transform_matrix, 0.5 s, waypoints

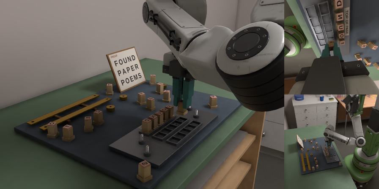R 583 20 82, 1 -1 -100, 99 -15 1, 16. Base. Camera 335 718 385, 43 -83 -36, -89 -46 0
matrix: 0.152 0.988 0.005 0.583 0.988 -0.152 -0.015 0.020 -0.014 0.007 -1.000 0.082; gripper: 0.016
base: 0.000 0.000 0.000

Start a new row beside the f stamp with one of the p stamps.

matrix: 0.146 0.989 0.007 0.582 0.989 -0.146 -0.012 0.020 -0.011 0.009 -1.000 0.068; gripper: 0.000
